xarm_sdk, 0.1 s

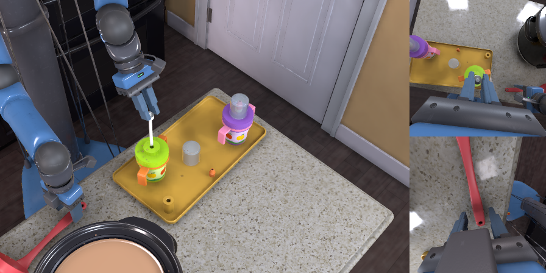R 501 -296 37, 0 0 -100, -99 -15 0, 50. L 551 -48 262, 42 0 -91, 0 -100 0, 18. Base. Camera 1183 -583 1157, -41 49 -77, 73 68 4
right.set_servo_cartesian([500.8, -296.4, 37.1, -180.0, 0.1, -81.5])
right.set_gripper_position(448)
left.set_servo_cartesian([550.8, -47.9, 261.7, -179.9, -25.0, 0.0])
left.set_gripper_position(166)
base.move(0.0, 0.0, 0.0)

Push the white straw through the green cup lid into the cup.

right.set_servo_cartesian([500.4, -296.3, 37.3, -180.0, 0.1, -81.5])
left.set_servo_cartesian([550.7, -47.6, 257.4, -180.0, -25.0, 0.0])
left.set_gripper_position(0)
base.move(-0.1, 0.0, 0.0)
